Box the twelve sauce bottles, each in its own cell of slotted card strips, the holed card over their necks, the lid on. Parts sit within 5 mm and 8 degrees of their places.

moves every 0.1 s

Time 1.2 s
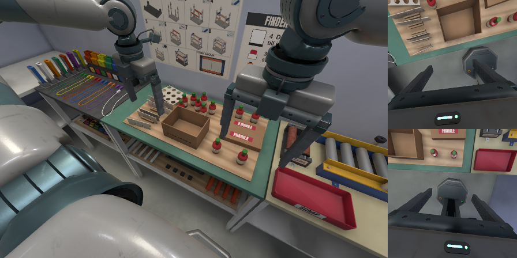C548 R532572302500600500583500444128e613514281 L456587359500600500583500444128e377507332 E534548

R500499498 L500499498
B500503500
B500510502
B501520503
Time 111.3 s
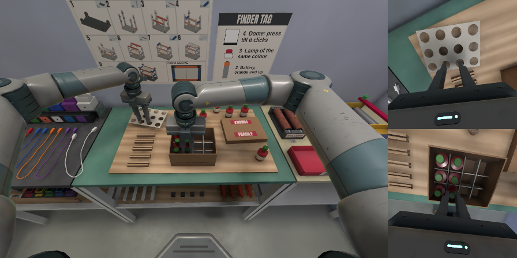C548 R492630338500600500600500499019e577560341 L433641394500600500597500478038e382558327 E500548

hold
hold
hold
R501497499
R501487499
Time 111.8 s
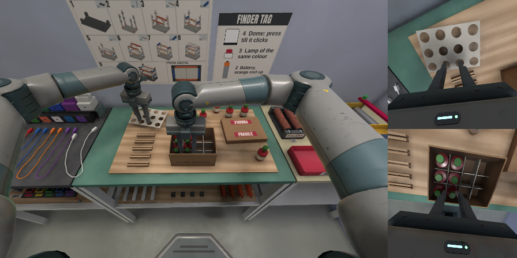C548 R492630338500600500600500499038e577560341 L433641394500600500597500478038e382558327 E500548

R501477503
R504474520
R508478540
R512486558
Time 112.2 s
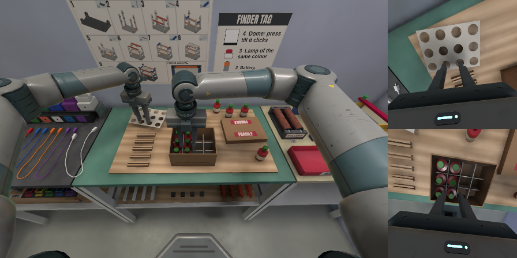C548 R493623344500600500600500499038e578556342 L433641394500600501597500478038e382558327 E500548

R514491568
R515496571
R515498572
R516499573
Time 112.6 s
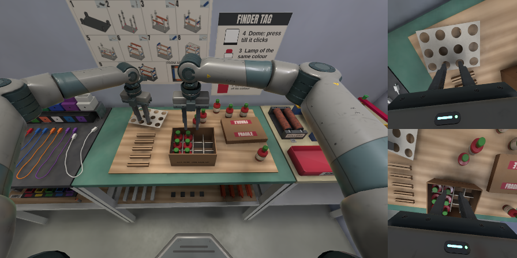C548 R497621365500600499600500499038e579555341 L433641394500600500597500478038e382558327 E500548

R515499572
R514500565
R512501556
R510502541
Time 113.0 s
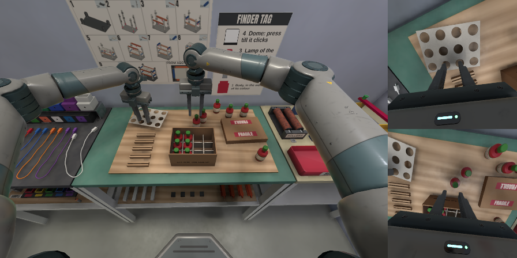C548 R501621387500600498600500499038e574554342 L433641394500600501597500478038e382558327 E500548

R507502528
R504502515
R502501507
hold
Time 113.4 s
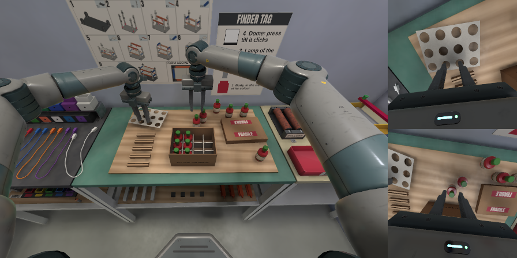C548 R503622394500600499600500499038e571554342 L433641394500600501597500478038e382558327 E500548

hold
hold
hold
R501503496
R501508493
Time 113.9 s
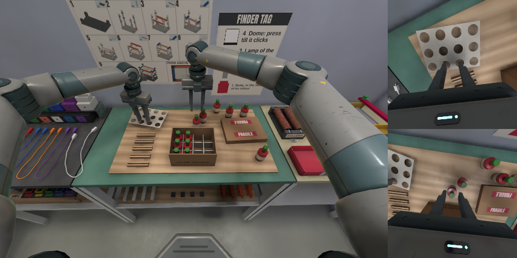C548 R503622394500600500600500499038e571554342 L433641394500600500597500478038e382558327 E500548

R501515489
R501520488
R501520491
R501516494
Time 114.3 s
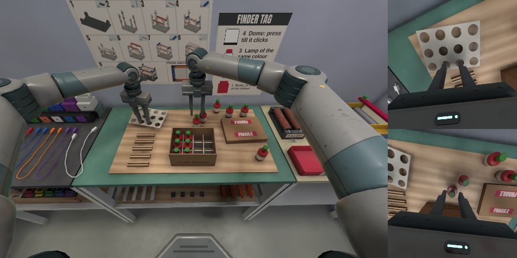C548 R503628391500600500600500499038e573558342 L433641394500600500597500478038e382558327 E500548

R501510497
hold
hold
hold
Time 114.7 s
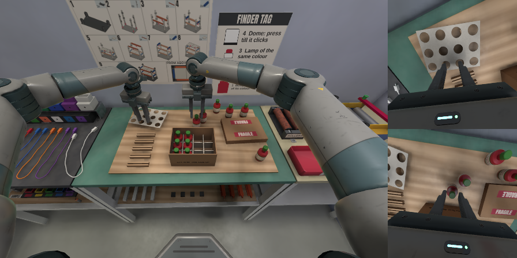C548 R503631391500600500600500499038e573559342 L433641394500600500597500478038e382558327 E500548

hold
hold
R501499499501500500477
hold
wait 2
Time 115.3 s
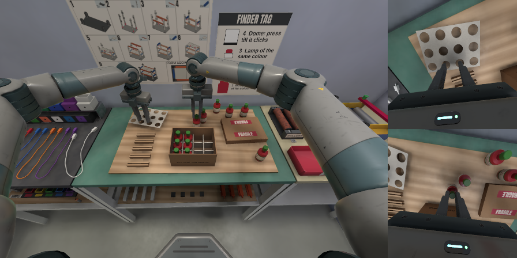C548 R503631391500600500600500499019e573559342 L433641394500600500597500478038e382558327 E500548

R501496499
R501485499500500500493
R501471498500500500504
R502454494
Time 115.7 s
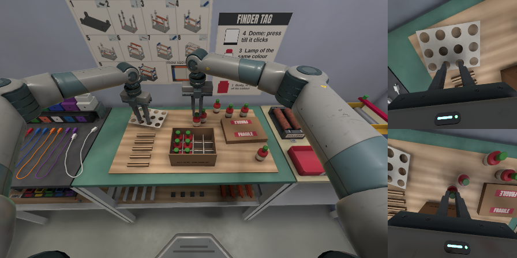C548 R503626391500600500600500499019e573557342 L433641394500600500597500478038e382558327 E500548

R505442488
R510438478
R516442466
R522458453
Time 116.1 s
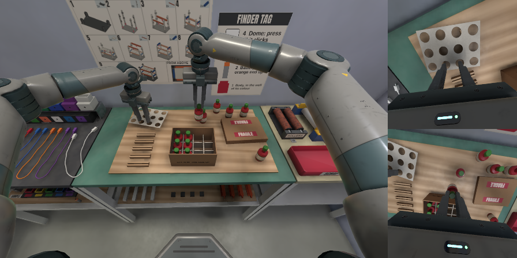C548 R506608384500600501600500499019e578548341 L433641394500600500597500478038e382558327 E500548

R526474443
R527488443
R524496448
R519501460
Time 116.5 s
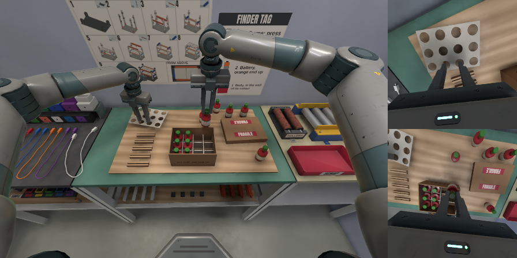C548 R513603368500600501600500499019e591545338 L433641394500600500597500478038e381558327 E500548

R513503471
hold
R503501491
hold
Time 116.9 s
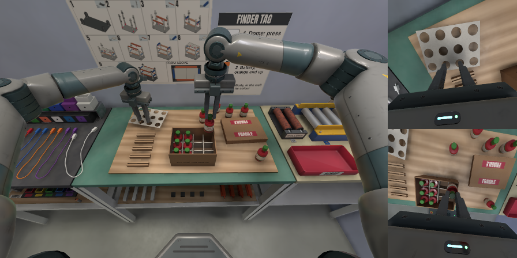C548 R516604362500600500600500499019e596545336 L433641394500600500597500478038e382558327 E500548

hold
hold
hold
R501505499
R501513499
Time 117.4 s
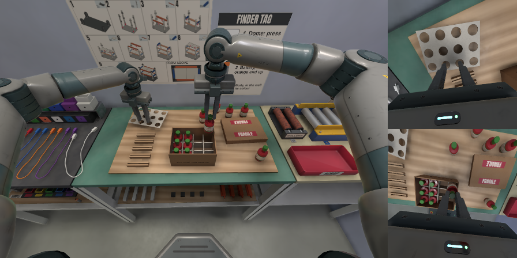C548 R516605362500600500600500499019e596546336 L433641394500600500597500478038e382558327 E500548

R501525499
R501535499
R501543499
R501545499500499501500
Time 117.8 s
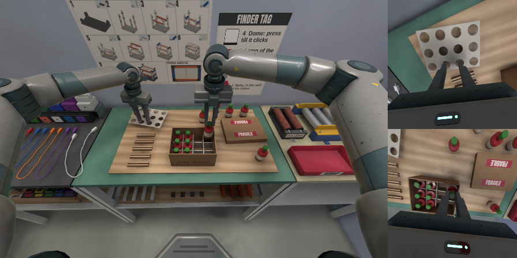C548 R516616362500600500600500499019e597551336 L433641394500600500597500478038e382558327 E500548

R501542499
R501536498
R500526498
R499518498
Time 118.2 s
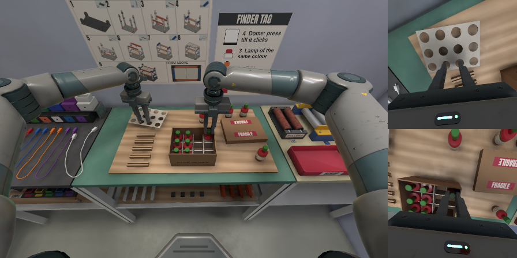C548 R516628362500600500600500500019e597559336 L433641394500600500597500478038e382558327 E500548

R499510499
hold
hold
hold
hold
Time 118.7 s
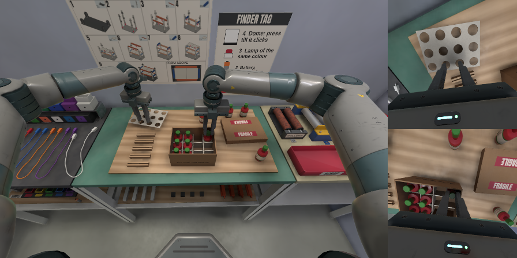C548 R516630362500600500600500500019e597561336 L433641394500600500597500478038e382558327 E500548

R500499499500500500510
R500499499500500500503
R501493499
R501482499
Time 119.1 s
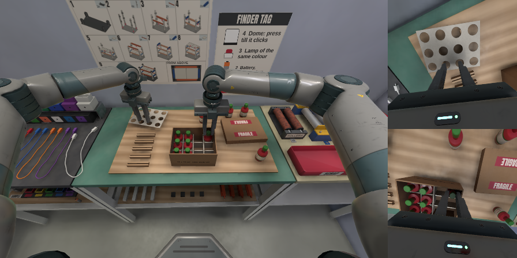C548 R516629362500600500600500500022e597561336 L433641394500600500597500478038e382558327 E500548

R500475510
R498475530e486482506
R496481550
R495489563
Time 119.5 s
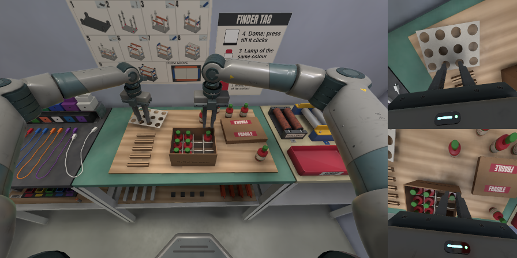C548 R515623370500600500600500500022e594556337 L433641394500600501597500478038e382558327 E500548

R495494569
R495497571
R496498567
R496500560
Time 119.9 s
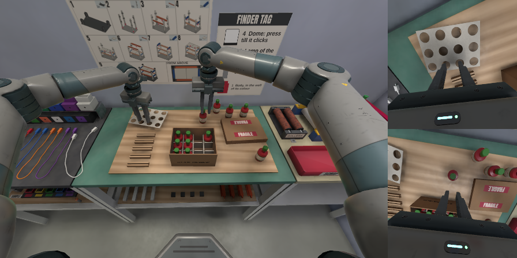C548 R513621391500600499600500500022e582554341 L433641394500600500597500478038e382558327 E500548

R497501547
R498502534
R500502521
hold
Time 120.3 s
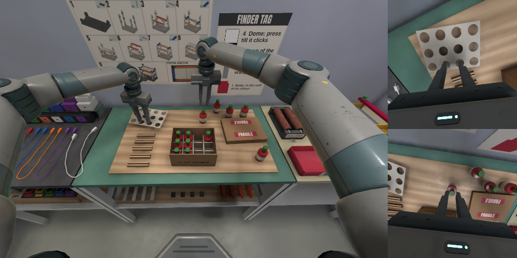C548 R512622404500600499600500500022e571554342 L433641394500600500597500478038e382558327 E500548

hold
hold
hold
hold
R500503496500501500516
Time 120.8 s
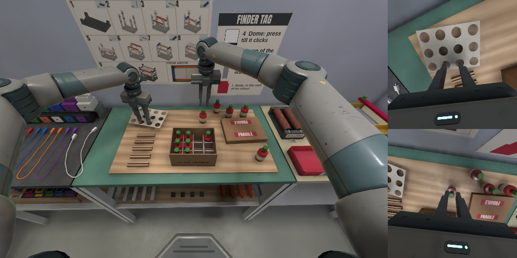C548 R512622406500600500600500500022e570554342 L433641394500600500597500478038e382558327 E500548

R500508493
R500515489
R500521488
R501520490
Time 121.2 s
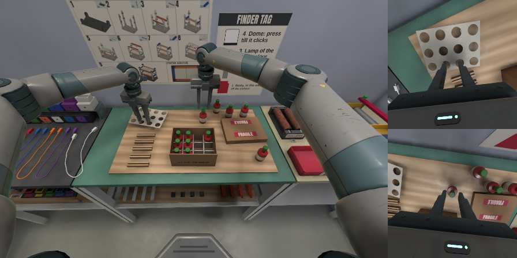C548 R512627403500600500600500499038e572557342 L433641394500600500597500478038e382558327 E500548

R501516494
R501509497
hold
hold
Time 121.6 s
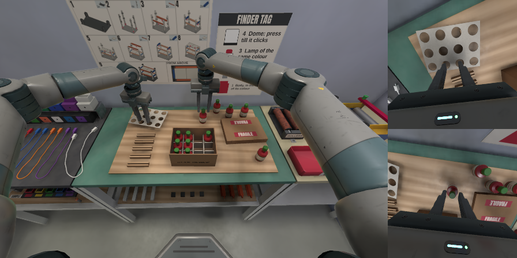C548 R512631402500600500600500499038e573559342 L433641394500600500597500478038e382558327 E500548

hold
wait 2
R501499499500500500476
hold
hold
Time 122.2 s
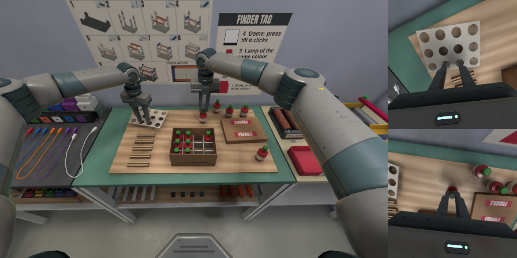C548 R512631402500600500600500499019e573559342 L433641394500600500597500478038e382558327 E500548

hold
R501497498
R501487498501500500494
R501474497
R501457494
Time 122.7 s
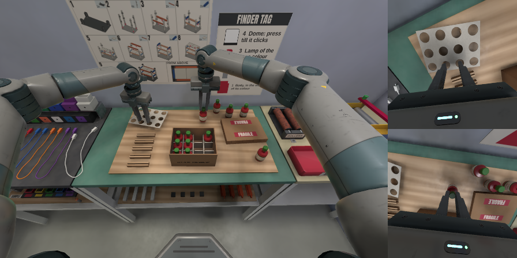C548 R512627402500600500600500499019e573558342 L433641394500600500597500478038e382558326 E500548

R501446487
R502442476
R503445463
R505457450
